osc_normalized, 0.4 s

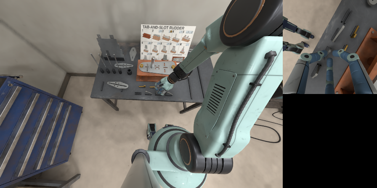R 329 93 839, -7 34 -94, 100 3 -7, 16, tips 0 -16 147, 14 8 147, -14 8 146. Base. Camera 29 213 1501, 37 2 -93, 5 -100 0

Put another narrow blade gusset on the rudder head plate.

[0.003, 0.003, -0.030, 0.001, 0.001, -0.008, 0.77, 0.000, 0.000, 0.000, 0.000, 0.000, 0.000, 0.000, 0.000, 0.000, 0.000, 0.000, 0.000]
